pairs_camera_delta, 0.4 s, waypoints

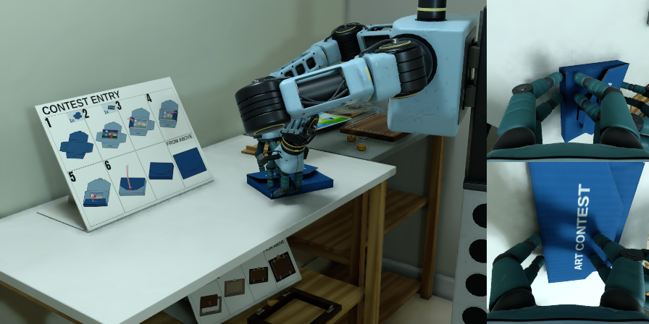R 90 20 1785, 13 99 8, 44 1 -90, 74, tips 19 -45 131, 19 45 131, -19 45 131, -19 -46 131. L 95 64 1676, -18 74 65, -42 -65 63, 15, tips 18 16 131, 19 -16 131, -19 -16 131, -19 18 132. Base. Camera 1394, -1 -95 -31

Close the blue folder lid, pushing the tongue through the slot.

R: position x=+1 y=+3 z=-2 rotation rx=+3.3 ry=-0.6 rz=+1.9 grip=+1 thumb thumb_x=+0 thumb_y=+1 thumb_z=+0 index index_x=+0 index_y=+0 index_z=+0 middle middle_x=+0 middle_y=+0 middle_z=+0 ring ring_x=+0 ring_y=+1 ring_z=+0 | L: position x=+0 y=+1 z=+0 rotation rx=-0.1 ry=+0.0 rz=+0.0 grip=+1 thumb thumb_x=+1 thumb_y=+0 thumb_z=+0 index index_x=+0 index_y=-1 index_z=+0 middle middle_x=+0 middle_y=-1 middle_z=+0 ring ring_x=+0 ring_y=-2 ring_z=-1
